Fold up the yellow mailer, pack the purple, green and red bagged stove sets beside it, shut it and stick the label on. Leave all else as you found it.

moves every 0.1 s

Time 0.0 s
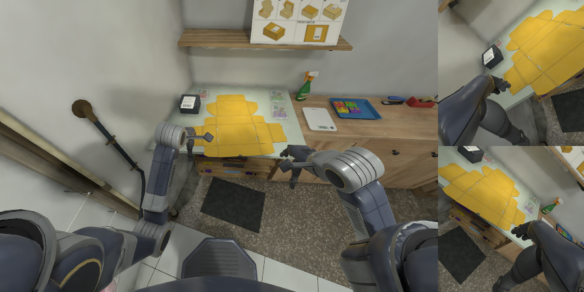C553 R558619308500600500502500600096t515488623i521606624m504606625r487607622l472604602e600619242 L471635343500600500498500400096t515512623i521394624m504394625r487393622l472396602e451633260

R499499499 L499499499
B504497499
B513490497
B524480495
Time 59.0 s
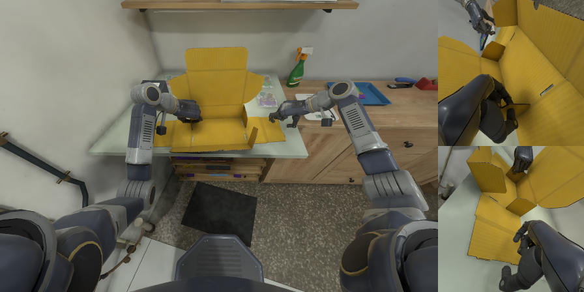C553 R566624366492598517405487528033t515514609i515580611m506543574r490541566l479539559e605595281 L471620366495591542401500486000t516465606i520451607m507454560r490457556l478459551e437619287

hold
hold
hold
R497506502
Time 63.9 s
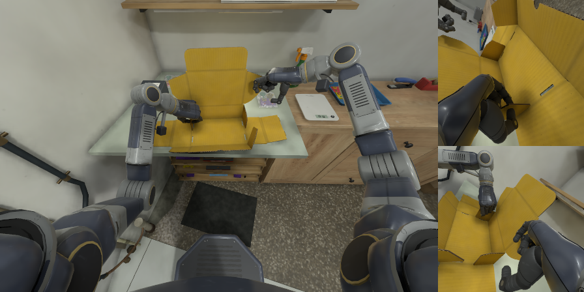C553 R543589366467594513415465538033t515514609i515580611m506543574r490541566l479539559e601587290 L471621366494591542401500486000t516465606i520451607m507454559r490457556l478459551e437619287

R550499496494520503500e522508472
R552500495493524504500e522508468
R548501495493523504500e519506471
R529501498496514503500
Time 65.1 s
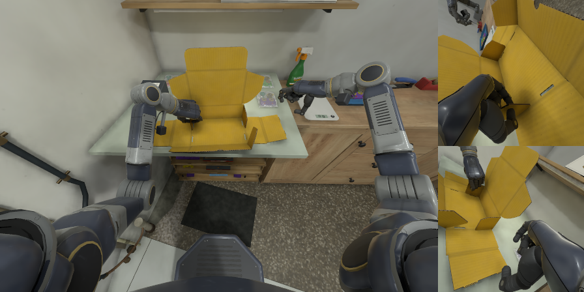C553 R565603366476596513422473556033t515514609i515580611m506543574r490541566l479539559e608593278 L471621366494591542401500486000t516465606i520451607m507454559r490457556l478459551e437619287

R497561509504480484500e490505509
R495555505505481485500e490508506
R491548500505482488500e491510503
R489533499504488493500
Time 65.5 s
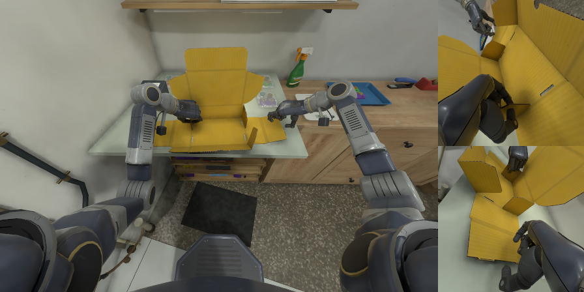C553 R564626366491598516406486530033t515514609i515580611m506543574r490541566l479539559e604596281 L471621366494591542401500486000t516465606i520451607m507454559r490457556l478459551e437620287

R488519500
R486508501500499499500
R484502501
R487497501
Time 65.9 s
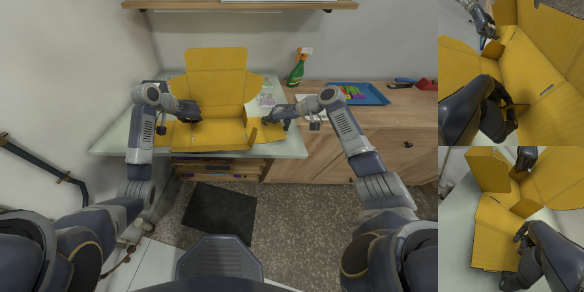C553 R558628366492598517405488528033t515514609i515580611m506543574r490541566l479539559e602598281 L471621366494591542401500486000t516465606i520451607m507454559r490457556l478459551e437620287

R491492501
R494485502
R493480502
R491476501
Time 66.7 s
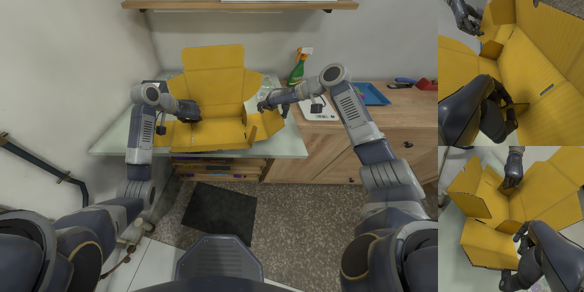C553 R550608365490598516405486529034t515513609i515580611m506543574r490541566l479539559e603591286 L471621366495591542401501486000t516465606i520451606m507454559r490457556l478459551e437619287

R477474500499500505500t499500500
R474476500499499505500
R472479500499499504500
R470481500499500505500
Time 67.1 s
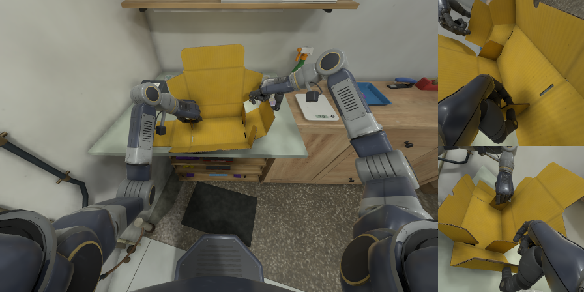C553 R538598365483597515406479528034t514513610i515580611m506543574r490541566l479539559e600588290 L471621366495591541401501486000t516465606i520451607m507454559r490457556l478459551e437619287

R469484500498499506500e492495509
R469490500498498506500t501500499
R470495500498497507500
R470498500498497508500t501501500
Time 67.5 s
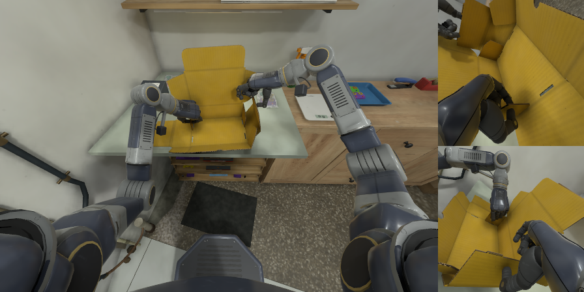C553 R525593364472595512408470525034t515513609i515580611m506543574r490541566l479539559e596587294 L471621366495591541401500486000t515465606i520451607m507454559r490457556l478459551e437620286

R473499500497497507500
R494498504498502504500t501501500
R517497507500507502500
R530496508500507501500t501500500e515498490
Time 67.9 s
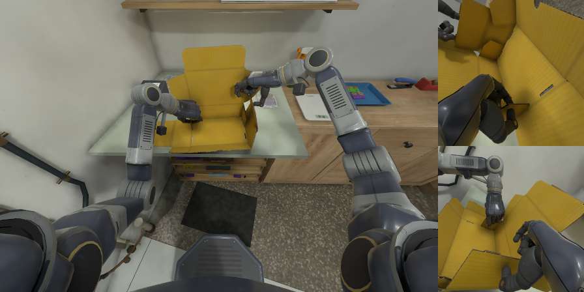C553 R526592365467594511411465530034t515513609i515580611m506543574r490541566l479539559e594589294 L471621366494591541401500486000t515465606i520451607m507454559r490457556l478459551e437619287

R534496507500505500500
R538496505499505500500
R541496503498507501500
R545497499496513502500e520502479
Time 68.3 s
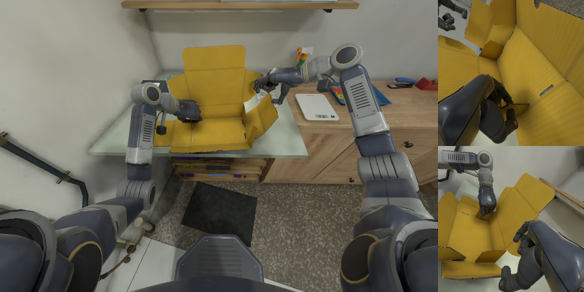C553 R543589366467594513415465539034t516513609i515580611m506543574r490541566l479539559e601588290 L471621366494591541401500486000t515465606i520451607m507454559r490457556l478459551e437619287

R548499496494520503500t499500500e523505472
R550500494493524504500e521508469
R546500495494522504500e517508471
R527501498496514502500
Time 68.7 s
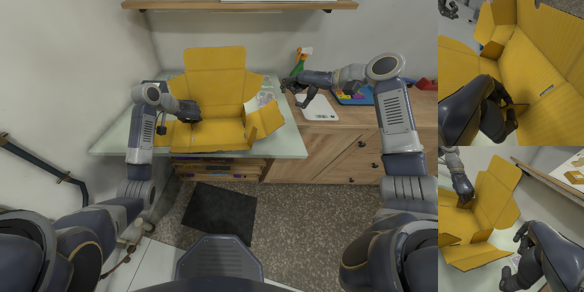C553 R564589363466593516435465567034t515513609i515580611m506543574r490541566l479539559e609591277 L471621367494591541401500486000t515465606i520451607m507454559r490457556l478459551e437619287

R508501501
hold
hold
Ri500501500
Rt501498503i500504504m500500504r500499501
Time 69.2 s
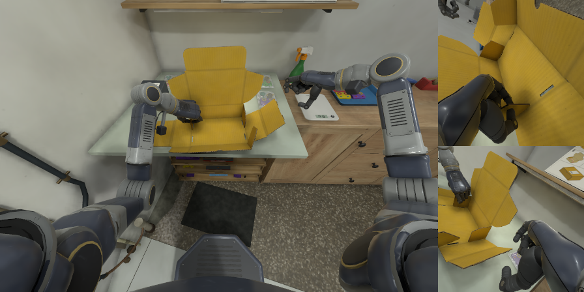C553 R565589363467593515436466568034t515513609i515580611m506543575r490541566l479539559e610591276 L471621366494591541401500486000t515465606i520451607m507454559r490457556l478459551e437619287

Rt502492510i501512511m499503520r500497512l501499504
Rt499484514i503519513m498524542r498509538l501501526
Rt499479509i504517508m498555543r497541553l497524546
Rt501484504i505511502m499552527r496566538l491558538
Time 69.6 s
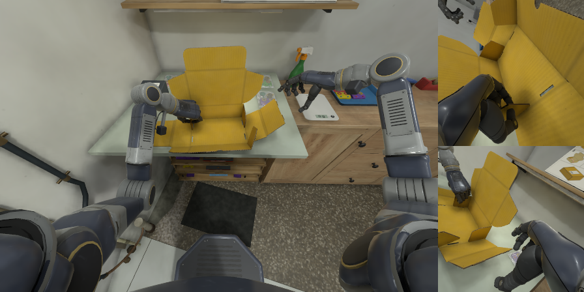C553 R565589363467593515436466568084t515493623i519603625m504581624r487564618l477550600e610591276 L471621366494591541401500486000t515465606i520451607m507454559r490457556l478459551e437619287

Rt501492500m500535507r499548516l493558516
Rt499497500m500516500r501523500l497539496
Rr501511498l500515494
Rl500506497
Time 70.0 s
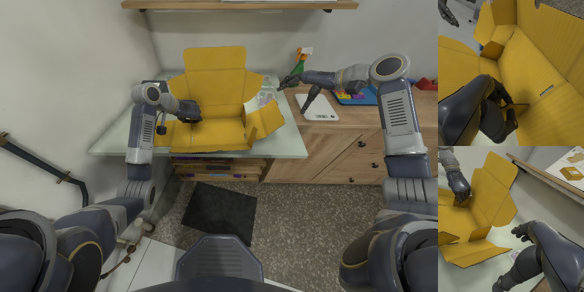C553 R565589363467593515436466568096t515488623i521605624m504606625r488604622l472602603e610591276 L471621366494591541401500486000t515465606i520451607m507454559r490457556l478459551e437619287

R501506494497504503500t500503501i500499500m500499500r500501499l500501500
R506517478492511508500t500516504i500492503m500494501
R511527465488517513500t500505501i500497501m500499500
R513529461487519514500t500498499m500498499e497537450
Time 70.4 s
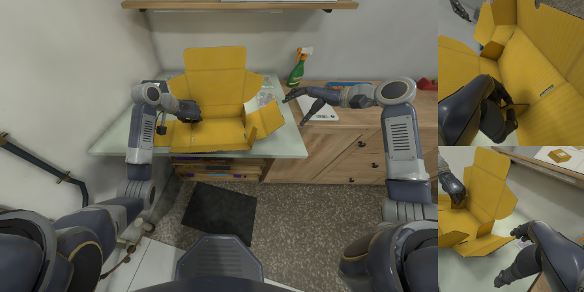C553 R568597352456589511455467583091t515496625i521601626m504603626r488603622l472602603e611600265 L471621366494591541401500486000t515465606i520451607m507454559r490457556l478459551e437619287

R507530466488517513500i500502499m500500499e491533455
R497533477490512511500e484531465
R487536487492508509500t500499500i500501500e479529475
R481538493494505508500e475527481
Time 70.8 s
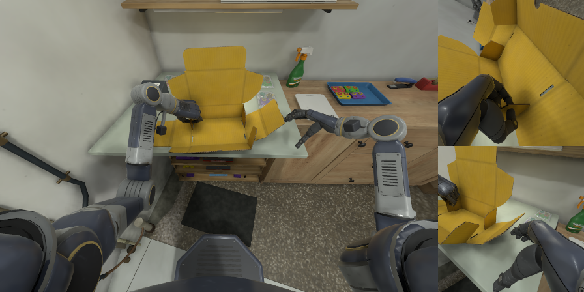C553 R566611342444582508475473593096t515492624i521603625m504602625r488603622l472602603e604615249 L471621367494591541401500486000t515465606i520451607m507454559r490457556l478459551e437619287

R477537496496504507500e474525485
R476531498497503505500e475521488
R475521498497503504500e478516491
R473512498498502503500e483512494
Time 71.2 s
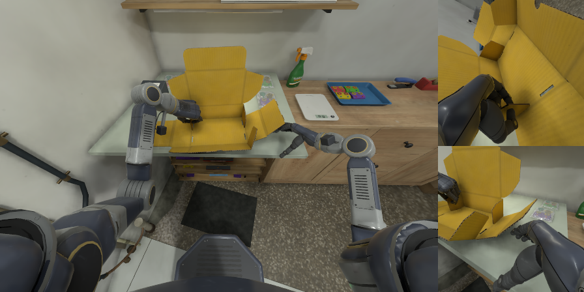C553 R556622340437578508482476595096t515491624i521602625m504602625r488603622l472602603e593624243 L471621366494591541401500486000t515465606i520451607m507454559r490457556l478459551e437619287

R473505498499502501500
R474500498500503499500
R474495496500506495500
R474490494501511489500
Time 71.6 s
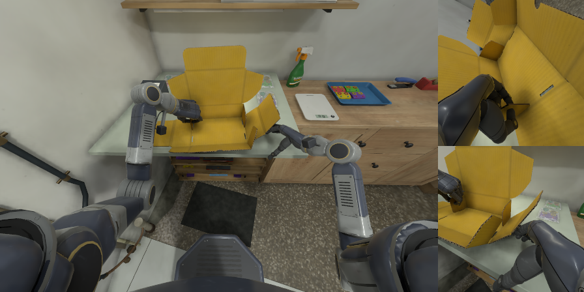C553 R545621338442580513488476596096t515491624i521602625m504602625r488603622l472602603e587628242 L471621366494591541401500486000t515465606i520451607m507454559r490457556l478459551e437619287

R474487494503514484500
R472487495504516481500
R471490497506516481500
R472495499510516482500e488503514
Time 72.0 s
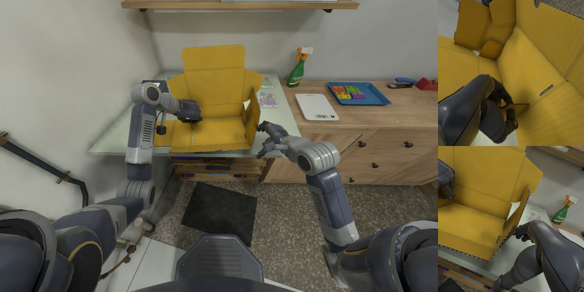C553 R535616336470590531504469595096t515491624i520603625m504602625r488603622l472602603e583630246 L471621366495591541401500486000t515465606i520451607m507454559r490457556l478459551e437619287

R476496500514513485500i501499500e489504504
R484493501517508489500i502499500e487506488
R489492502517505492500
R488493503514503493500
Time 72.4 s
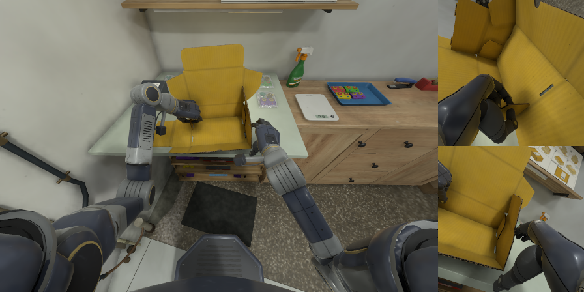C553 R530613336489583555511446584096t515491624i519601625m504602625r488603622l472602603e577632242 L471621367495591541401501486000t515465606i520451607m507454559r490457556l478459551e437619287

R487496503509501494500i503501500
R491499502i504502500
R495502502501499498500
hold
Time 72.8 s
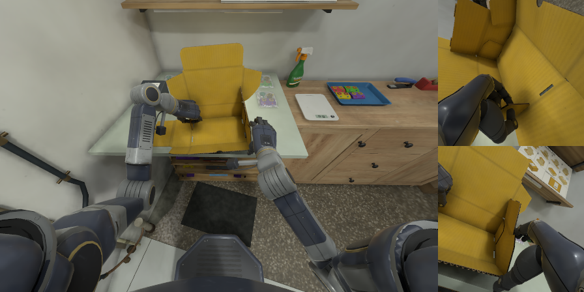C553 R528611337493580560510441580096t515491624i519602625m504602625r488603622l472602603e575633241 L470621367495591541401501486000t515465606i520451607m507454559r490457556l478459551e437620287

Ri505501500
Rt500502500i504500500m500498500r500499500l500501499
R495500506i502490500m500494500r500490500l500495503
R495499511499499499500l500494503
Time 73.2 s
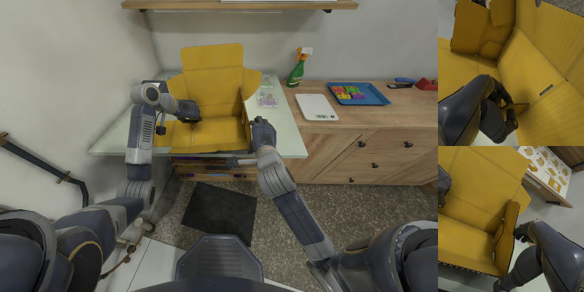C553 R528610338493580560511441580091t515491624i519596626m504598625r488596622l472600605e573633241 L470621367495591541401501486000t515465606i520451607m507454559r490457556l478459551e437620287

R495500513498499498500i502497500m500494501r500495500
R494500514t500504501i502501500m500499500r500497500l501496502e491501515
R494501516498498498500t501512502i502499500m500498500r500497500l500497501e502498522
R495502517497498498500i502497500e512494527
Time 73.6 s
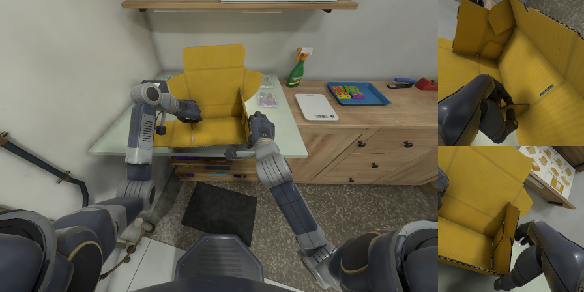C553 R528609342494581558510442581082t514497624i518591625m504595625r488591622l473592608e569634247 L471621367495591542401500486000t515465606i520451607m507454559r490457556l478459551e437619287

R495502517496498498500t501511501i503497500m500498500r500497500l500498501
R494502517496498498500t501509501i503496500m500497500r500497500l500498501
R494502517497498498500t500510501i502496501m500496500r500497500l500497501
R494503517497498498500t501511501i502495501m500496500r500497500l500496501
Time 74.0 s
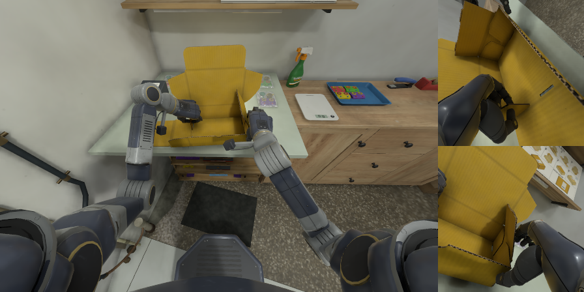C553 R527608348495583556508445583071t514503625i518587626m504591625r488588622l473589609e575630259 L471621367494591542401500486000t515465606i520451607m507454560r490457556l478459551e437619287

R494503513497498498500t501512500i502495500m500496500r500497500
Rt501510500
Rt501504500i503499500m500499500r500497500l500498500
Rt501504499i503498500m500498500r500496500l500497500
Rt501503499
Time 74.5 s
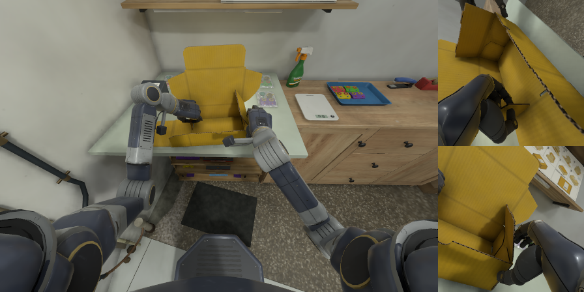C553 R527608349496584555508446584065t514507625i518585625m504588625r488584622l473585610e576629262 L471621367494591542401500486000t515465606i520451607m507454560r490457556l478459551e437619287

R492504507494496496500t501502500l500498500
R488503510488492492500m500499500r500498500l500498500
R486502510485488491500t501502500
R485503508485486491500t501503500i504499501
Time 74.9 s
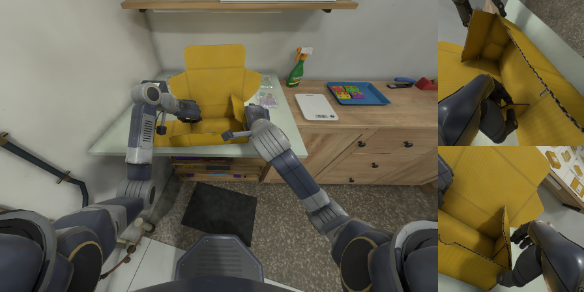C553 R525607351499590544497456590068t514503624i517586625m504586625r488581622l473583610e578622274 L470621367494591542401500486000t515465606i520451607m507454560r490457556l478459551e437619287

R486506507485485491500t501503500
R486508506485484491500
R486510505486484490500e505478524
R487510504487485489500t501503500e503478523
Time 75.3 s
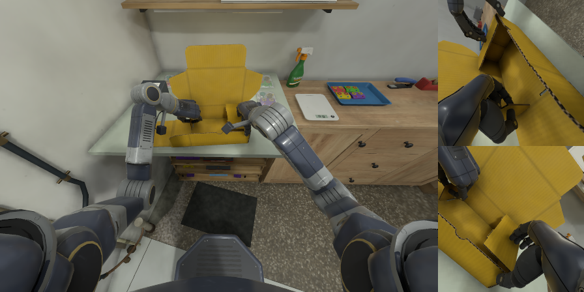C553 R522608352504596528474473593070t514502624i520587625m504587625r488581622l473582610e581613285 L471621367494591542401500486000t515465606i520452607m507454560r490457556l478459551e437619287

R491509503490490492500i501497500
R495507503494495496500m501500501
Rm501500501
hold
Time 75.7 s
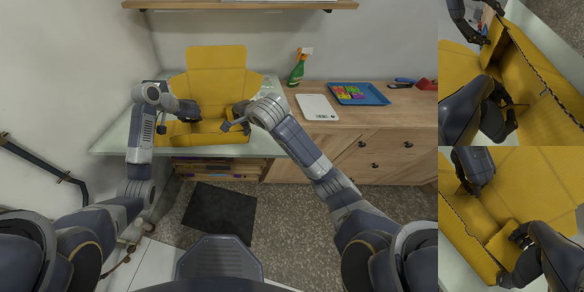C553 R520608352509597523465482592070t514502624i521585625m503587625r488581622l473582610e581609289 L471621367494591541401500486000t515465606i520452607m507454560r490457556l478459551e437619287

hold
R499510503494496498500
R498513503490491495500
R497517503489489493500
